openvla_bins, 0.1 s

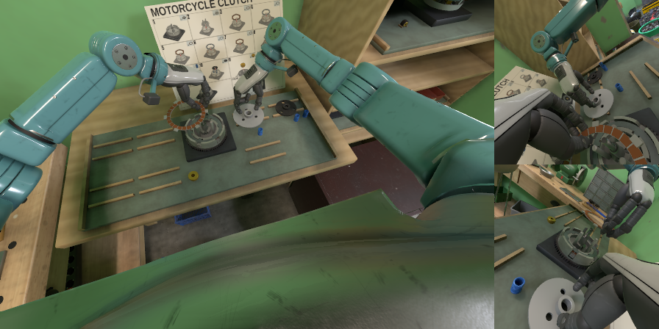R 3 -189 633, 3 58 82, -96 26 -14, 25, tips 15 19 124, 15 75 125, 6 43 74. L -135 -174 538, 8 43 90, -76 61 -22, 4, tips 16 -37 124, 24 -56 126, 6 -56 124. Base. Camera 531, 0 -46 -89

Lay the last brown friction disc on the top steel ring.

128 131 132 128 128 128 68 128 128 128 128 128 128 128 128 128 136 128 131 126 125 120 0 128 128 128 128 128 128 128 128 128 128 128 128
